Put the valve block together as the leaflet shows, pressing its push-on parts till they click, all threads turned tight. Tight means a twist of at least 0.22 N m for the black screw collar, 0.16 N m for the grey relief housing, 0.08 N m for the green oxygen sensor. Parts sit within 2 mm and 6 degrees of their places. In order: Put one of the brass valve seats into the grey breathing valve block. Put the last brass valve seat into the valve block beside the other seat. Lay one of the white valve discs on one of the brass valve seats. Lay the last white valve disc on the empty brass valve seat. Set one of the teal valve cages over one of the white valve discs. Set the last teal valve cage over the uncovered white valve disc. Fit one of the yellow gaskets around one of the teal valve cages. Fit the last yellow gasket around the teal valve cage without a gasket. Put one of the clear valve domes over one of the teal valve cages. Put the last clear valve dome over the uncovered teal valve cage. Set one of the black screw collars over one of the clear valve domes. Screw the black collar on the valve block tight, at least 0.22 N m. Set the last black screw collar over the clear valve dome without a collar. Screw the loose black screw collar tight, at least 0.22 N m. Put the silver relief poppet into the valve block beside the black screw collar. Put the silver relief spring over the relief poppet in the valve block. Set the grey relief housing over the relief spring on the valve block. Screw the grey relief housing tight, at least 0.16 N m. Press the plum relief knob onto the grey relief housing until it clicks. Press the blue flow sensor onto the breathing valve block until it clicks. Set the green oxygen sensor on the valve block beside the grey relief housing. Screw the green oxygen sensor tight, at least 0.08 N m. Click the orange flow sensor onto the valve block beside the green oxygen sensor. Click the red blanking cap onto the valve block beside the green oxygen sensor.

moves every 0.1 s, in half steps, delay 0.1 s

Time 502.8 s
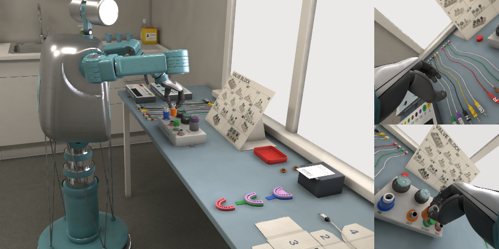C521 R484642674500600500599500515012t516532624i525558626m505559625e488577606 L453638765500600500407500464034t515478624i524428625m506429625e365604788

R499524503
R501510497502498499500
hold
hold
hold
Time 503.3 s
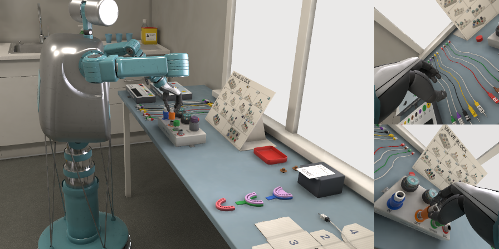C521 R484646675500600501598500518012t516532624i525558626m505559625e489579605 L453639765500600500407500464034t515478624i524428625m506429625e365604788

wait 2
R504502503
R506504506
R505508504498500501500
R501512502
R500516500
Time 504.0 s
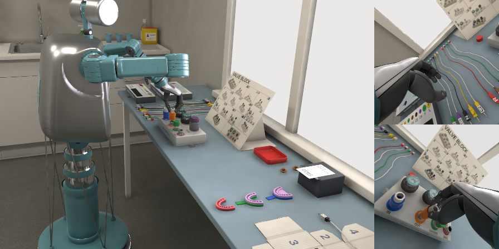C521 R485648675500600500598500518012t516532624i525558626m505559625e489580606 L453639765500600500407500464034t515478624i524428625m506429625e365604788

R500518500
R500518500
R500518500t501529488m500485492
R500518500
R500518500
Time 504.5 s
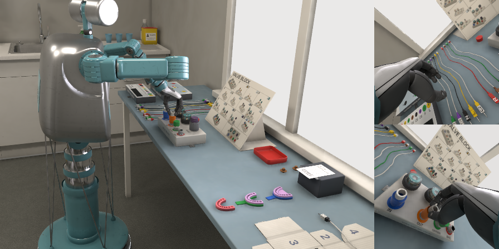C521 R485652675500600500598500518012t515532624i525558625m505559625e489583607 L453638765500600500407500464034t515478624i524428625m506429625e365604788

R500518500e499506507
R500520500
R500526500500500500500
R499530498t504530487
R499530498
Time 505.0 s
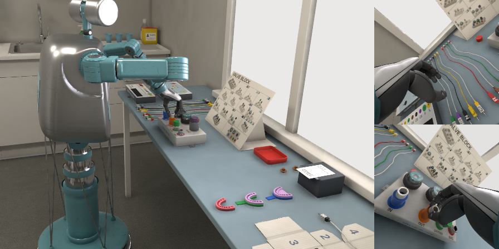C521 R485654675501600501598499518012t514529624i525556625m505557624e489584607 L453638764500600500407500464034t515478624i524428625m506429625e366604788

hold
hold
hold
R499520498
R499510498
R500500500
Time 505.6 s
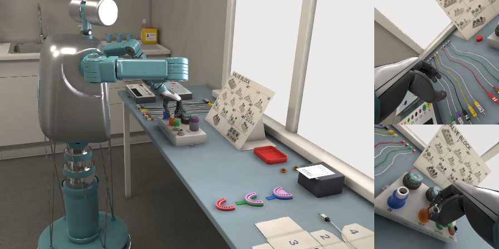C521 R485654675501600501598499518012t514529624i525556625m505557624e489584607 L453639765500600500407500464034t515478624i524428625m506429625e366605788

R500492500
R500490500
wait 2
Rt502516495i498493497m500492496
R501492502t499500500i500499500m500499500
R501490502t500499500i500501500m500501500
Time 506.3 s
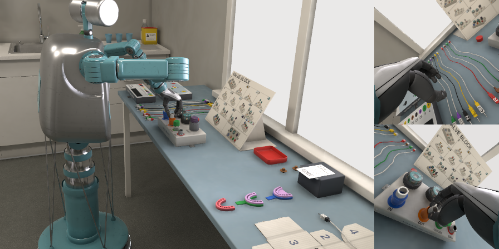C521 R485653675500600500598500518013t515530624i525557625m505558625e489583607 L453638765500600500407500464034t515478624i524428625m506429625e366604788

R500488500t500499500i500502500m500502500
R499484498t500499499m500502499
R500476500i500503500m500503500
R506462506498498501500t501493500i500511500m500509500e499470498
R511452515498492501500t501489500i500516500m500514500e497464499
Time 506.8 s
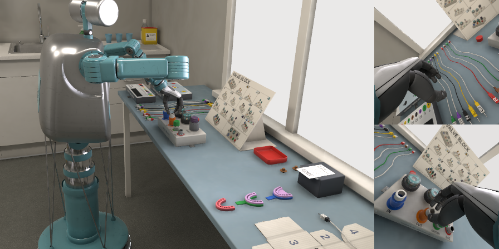C521 R485648675500600500598500518019t514527624i525559625m505562625e489579606 L453638765500600500407500464034t515478624i524428625m506429625e366605788

R526460538500480500500t501492500i499514500m501512500e498474501
R542478559500468500500t500496500m501508500e498486508
R551496570500462500500e498498517
R553504574500462500500
R553512574502462499500i500501500
